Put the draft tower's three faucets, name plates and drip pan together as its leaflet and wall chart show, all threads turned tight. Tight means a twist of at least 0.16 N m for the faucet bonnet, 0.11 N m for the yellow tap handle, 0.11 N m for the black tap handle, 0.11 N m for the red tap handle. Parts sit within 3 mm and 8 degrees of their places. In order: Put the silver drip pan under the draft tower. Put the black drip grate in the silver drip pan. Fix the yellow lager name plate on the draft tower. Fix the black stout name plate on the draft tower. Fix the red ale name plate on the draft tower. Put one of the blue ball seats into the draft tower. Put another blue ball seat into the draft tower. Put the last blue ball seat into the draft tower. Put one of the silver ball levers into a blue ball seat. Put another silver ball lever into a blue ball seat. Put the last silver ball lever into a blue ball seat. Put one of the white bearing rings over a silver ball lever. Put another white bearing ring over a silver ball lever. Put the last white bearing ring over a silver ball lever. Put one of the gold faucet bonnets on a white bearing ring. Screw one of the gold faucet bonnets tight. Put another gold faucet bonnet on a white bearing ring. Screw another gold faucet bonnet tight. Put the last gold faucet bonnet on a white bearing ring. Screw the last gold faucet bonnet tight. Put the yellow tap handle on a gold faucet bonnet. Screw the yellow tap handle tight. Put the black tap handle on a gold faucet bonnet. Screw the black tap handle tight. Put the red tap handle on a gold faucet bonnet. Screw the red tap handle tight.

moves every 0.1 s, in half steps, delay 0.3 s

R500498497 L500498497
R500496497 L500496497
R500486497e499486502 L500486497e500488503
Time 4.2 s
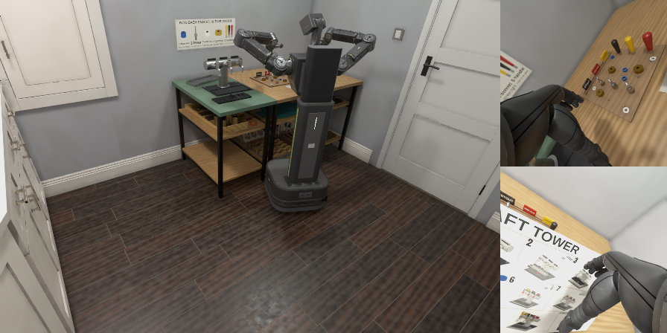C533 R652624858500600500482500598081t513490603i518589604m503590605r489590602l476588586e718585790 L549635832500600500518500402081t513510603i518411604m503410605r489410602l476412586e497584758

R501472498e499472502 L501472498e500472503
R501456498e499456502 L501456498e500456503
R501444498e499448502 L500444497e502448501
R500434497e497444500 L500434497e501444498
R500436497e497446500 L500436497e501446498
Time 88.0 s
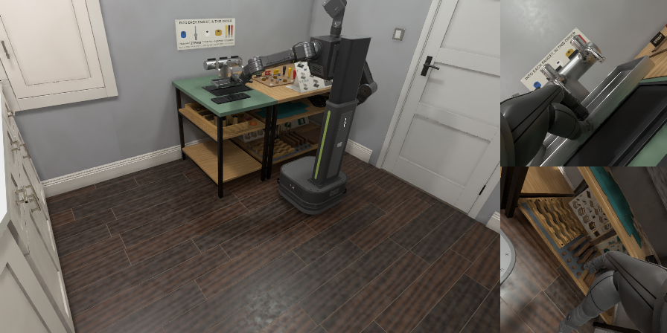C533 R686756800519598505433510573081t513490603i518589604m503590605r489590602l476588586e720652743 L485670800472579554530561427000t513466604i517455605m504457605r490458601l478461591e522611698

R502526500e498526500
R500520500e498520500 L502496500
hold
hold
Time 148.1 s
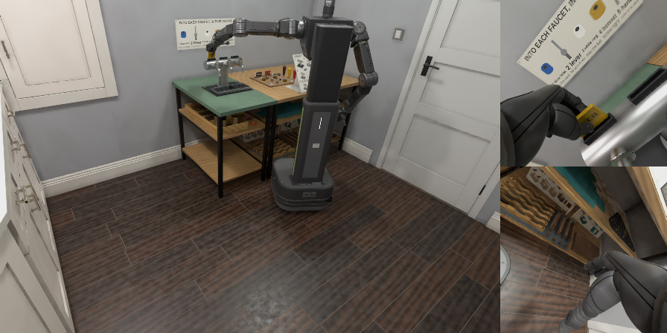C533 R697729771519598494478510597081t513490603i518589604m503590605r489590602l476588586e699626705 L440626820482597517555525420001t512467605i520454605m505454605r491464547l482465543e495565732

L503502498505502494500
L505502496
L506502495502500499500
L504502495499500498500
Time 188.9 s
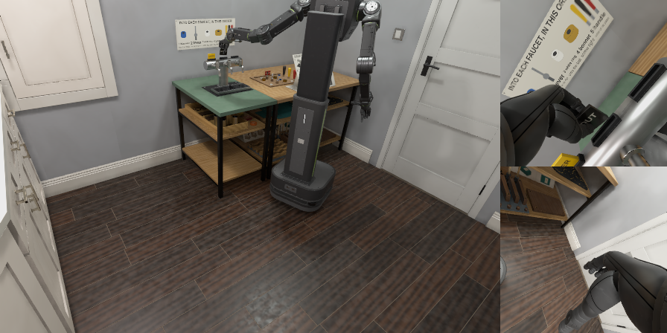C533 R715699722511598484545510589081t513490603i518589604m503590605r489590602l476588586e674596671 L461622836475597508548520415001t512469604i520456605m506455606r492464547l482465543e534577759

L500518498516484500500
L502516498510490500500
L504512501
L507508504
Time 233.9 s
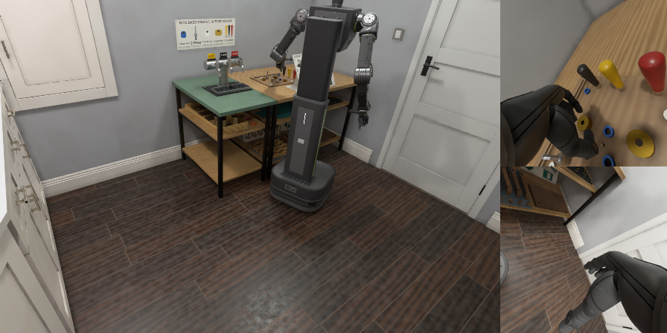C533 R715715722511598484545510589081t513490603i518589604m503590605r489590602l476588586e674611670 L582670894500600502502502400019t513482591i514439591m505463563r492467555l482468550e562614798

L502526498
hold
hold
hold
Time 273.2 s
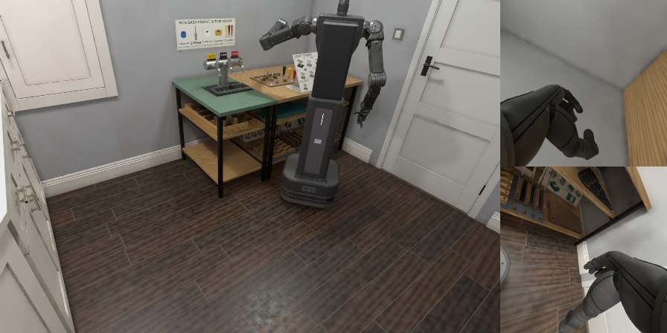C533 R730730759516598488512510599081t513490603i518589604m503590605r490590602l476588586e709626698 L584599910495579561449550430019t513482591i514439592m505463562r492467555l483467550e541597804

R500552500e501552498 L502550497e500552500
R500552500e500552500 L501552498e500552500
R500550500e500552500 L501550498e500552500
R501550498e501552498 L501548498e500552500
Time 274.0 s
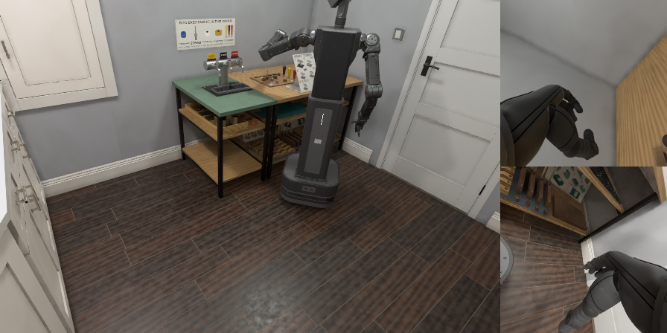C533 R730747759516598488512510599081t513490603i518589604m503590605r489590602l476588586e709641698 L584616910495579561449550430019t513482591i514439592m505463562r492467555l483467550e542613804

R501552498e500554500 L502550497e500552500
R500554500e500554500 L501552498e500554500
R500554500e500554500 L501554498e500554500
R500552500e500554500 L501552498e500554500
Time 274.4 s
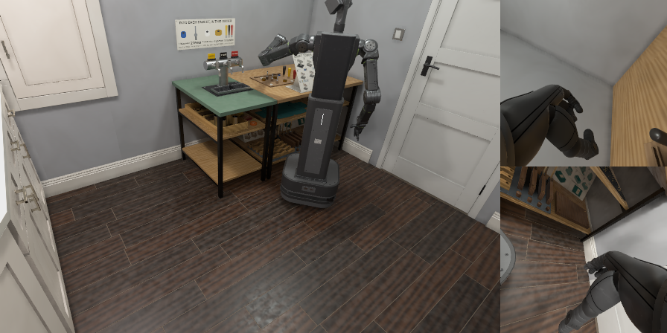C533 R730756759516598488512510599081t513490603i518589604m503590605r489590602l476588586e709650698 L584625910495579561449550430019t513482591i514439592m505463562r492467555l483467550e542622804

R501552498e500552500 L501550498e500552500
R501552498e500552500 L501548498e500552500
R501552498e500552500 L501550498e500552500
R500550500e500552500 L501548498e500552500
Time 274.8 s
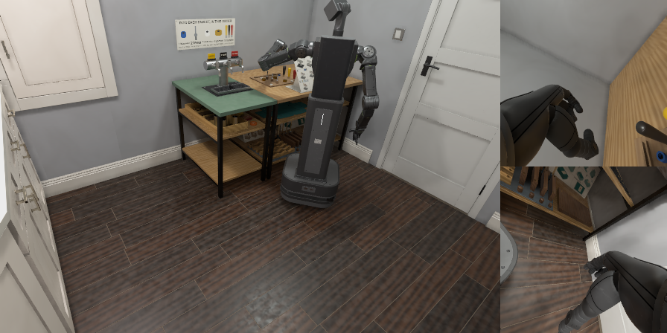C533 R730765759516598488512510599081t513490603i518589604m503590605r489590602l476588586e709660698 L584634910495579561449550430019t513482591i514439592m505463562r492467555l483467550e541631804

R500550500e500552500 L501550498e500552500
R500552500e500552500 L501548498e500552500
R501552498e500552500 L501550498e500552500
R501552498e500552500 L501550498e500552500
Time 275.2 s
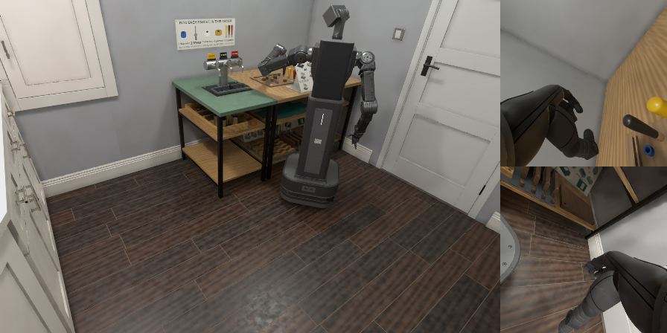C533 R730774759516598488512510599081t513490603i518589604m503590605r490590602l476588586e709668698 L584643910495579561449550430019t513482591i514439592m505463562r492467555l483467550e542640804

R501550498e500552500 L501550498e500552500
R500548500e500550496 L501546498e500550500
R500540500e501546491 L501538498e498548503
R500530500e501536491 L501526498e498536503
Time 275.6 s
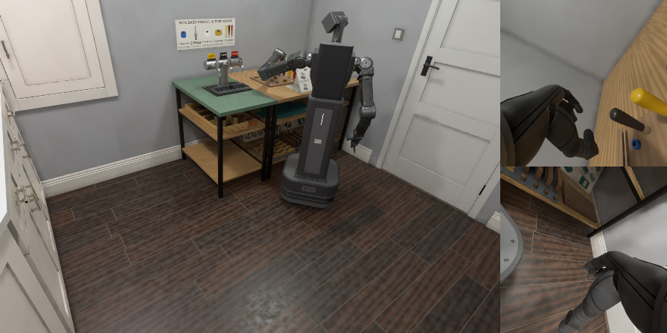C533 R730783759516598488512510599081t513490603i518589604m503590605r489590602l476588586e709677698 L584651910495579561449550430019t513482591i514439592m505463562r492467555l483467550e542649804

R501518498e500522496 L501516498e499524502
hold
hold
hold
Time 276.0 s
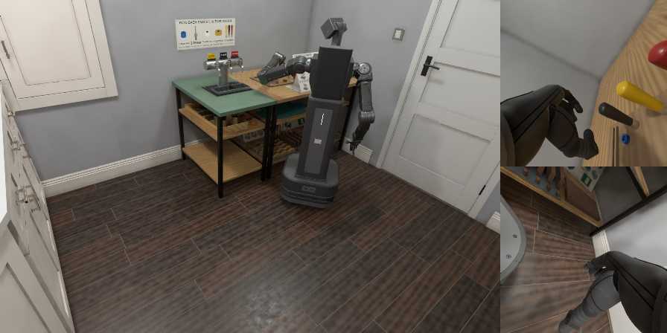C533 R730789759516598488512510599081t513490603i518589604m503590605r489590602l476588586e709686697 L584658910495579561449550430019t513482591i514439592m505463562r492467555l483467550e541658805

hold
L500506512491500499500
L500512531482500498500
L498522551473500497500
L498528563469500497500
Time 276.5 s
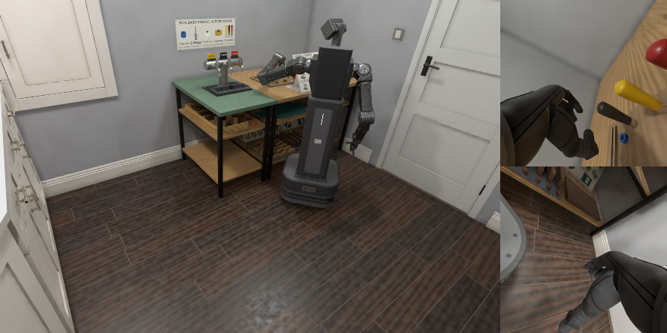C533 R730790759516598488512510599081t513490603i518589604m503590605r490590602l476588586e709686697 L584658910495579561449550430019t513482591i514439592m505463562r492467555l483467550e541658805

L499532566463500495500
L499534561460500496500
L501532550459500498500
L501532539459500498500
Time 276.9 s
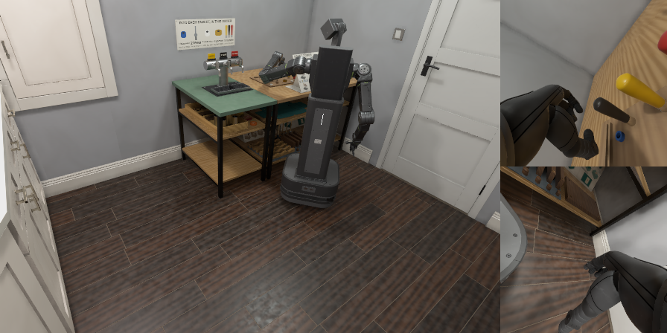C533 R730790759516598488512510599081t513490603i518589604m503590605r489590602l476588586e709686697 L584662917496587550450542424019t513482591i514439592m505463562r492467555l483467550e546657813

L503532525462500497500
L502534515464500496500
L503538507469500497500
L502540504475500498500
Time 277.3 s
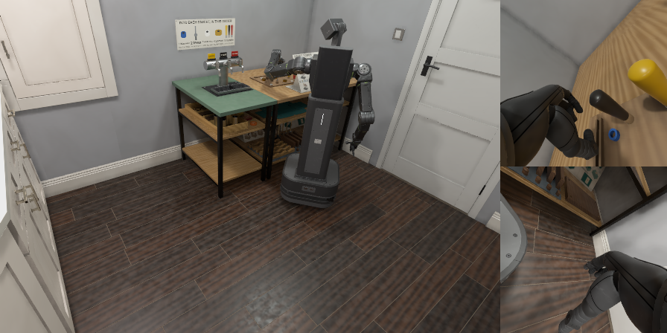C533 R730790759516598488512510599081t513490603i518589604m503590605r489590602l476588586e709686697 L583669927499597525451521415019t513482591i514439592m505463562r492467555l483467550e560651828

L502538501481500500500
L501532498488500500500
L501520498493500500500
L499510497
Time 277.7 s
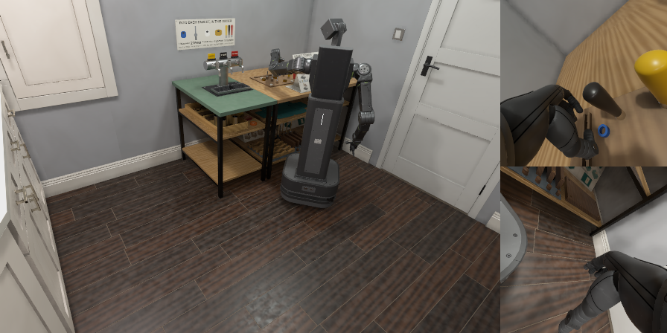C533 R730790759516598488512510599081t513490603i518589604m503590605r489590602l476588586e709686697 L584676928501600507451507413019t513482591i514439592m505463562r492467555l483467550e567648833

hold
hold
hold
L501510498
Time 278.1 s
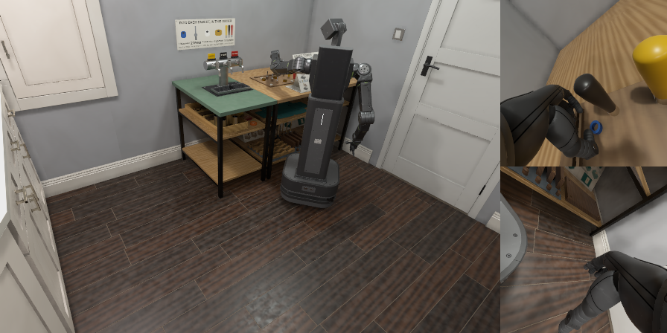C533 R730790759516598488512510599081t513490603i518589604m503590605r489590602l476588586e709686697 L584680928502600502451503413019t513482591i514439592m505463562r492467555l483467550e568648834

L500520500
L500530500
L500530500
L501526498
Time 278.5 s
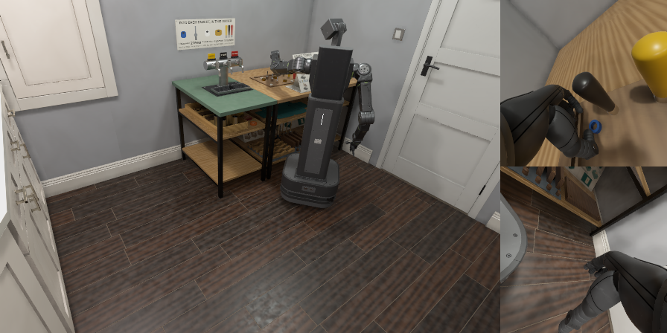C533 R730790759516598488512510599081t513490603i518589604m503590605r489590602l476588586e709686697 L584681928501600502451503413019t513482591i514439592m505463562r492467555l483467550e568648834

L501520498
L501514498
hold
hold
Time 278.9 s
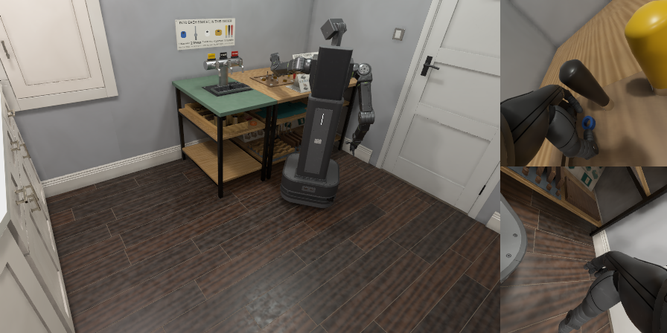C533 R730790759516598488512510599081t513490603i518589604m503590605r489590602l476588586e709686697 L584686928501600502451503413019t513482591i514439592m505463562r492467555l483467550e569649834

L499500497
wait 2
Lt501495500i501505500
L501500498
Li501505500
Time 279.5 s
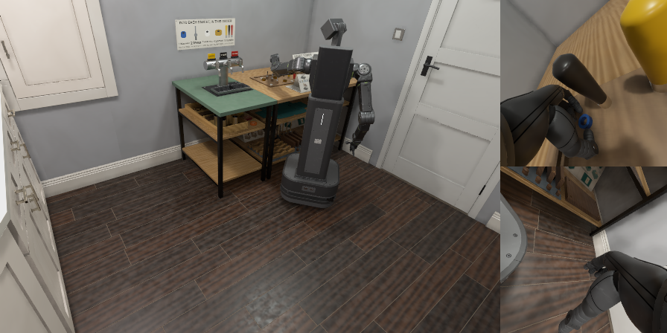C533 R730790759516598488512510599081t513490603i518589604m503590605r490590602l476588586e709686697 L583688928501600502451503413018t513482590i514439592m505463562r492467555l483467550e570650834

Li500505500
Lt500498500i500505500
Lt500498500i500505500
Lt500499500i500501500
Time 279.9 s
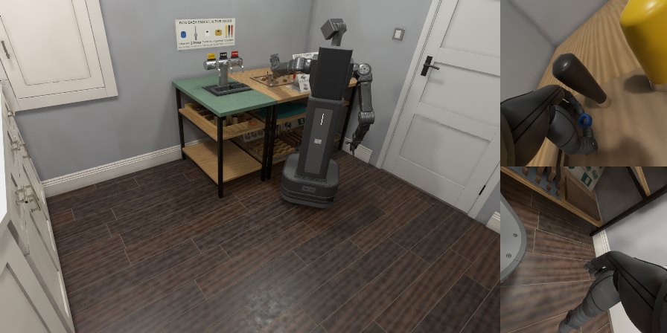C533 R730790759516598488512510599081t513490603i518589604m503590605r489590602l476588586e709686697 L583688928501600502451503413011t514478590i515445592m505463562r492467555l483467550e570650834

Lt500499499i500502499
Lt501496498i501505497m500500498r500500498l500500498
Lt500494498i501507497m500500497
Lr500500497l500500498
Lt500494498i501507497m500500497l500500498
Lt501494498r500500498
Lm500500497r500500498l501500498
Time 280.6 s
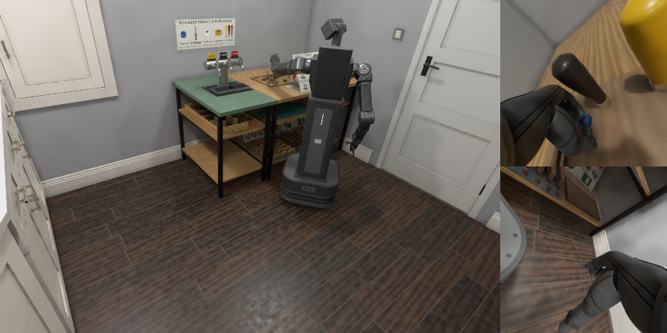C533 R730790759516598488512510599081t513490603i518589604m503590605r489590602l476588586e709686697 L584688928501600502451503413008t514476590i515448591m505463560r492467554l482467548e570650834

Lr500500498
hold
Lm500500498r500500498l500500498
hold
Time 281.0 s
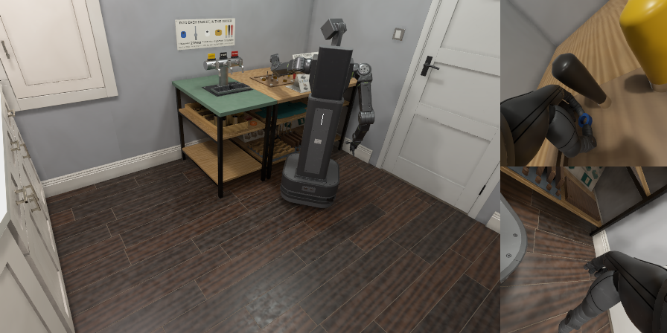C533 R730790759516598488512510599081t513490603i518589604m503590605r490590602l476588586e709686697 L583688928501600502451503413008t514476590i515448591m505463556r492467550l483467545e570650834

L501496498
L501490498m500499498r499499499l500499499
L501482498
L499476497
L499470497
L501468498r500499499l500499500
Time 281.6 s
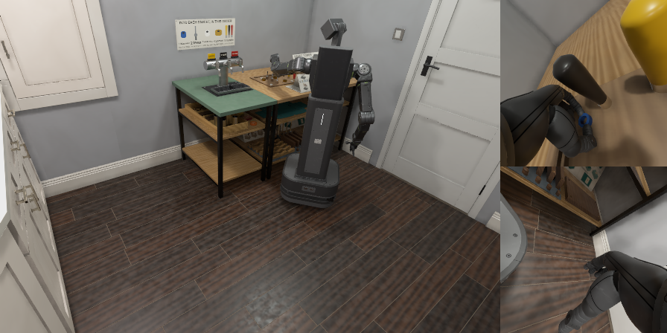C533 R730790759516598488512510599081t513490603i518589604m503590605r489590602l476588586e709686697 L584687928501600502451503413008t515476590i515448591m505463553r492466549l482467543e570650834

L501474498
L501484498
hold
hold
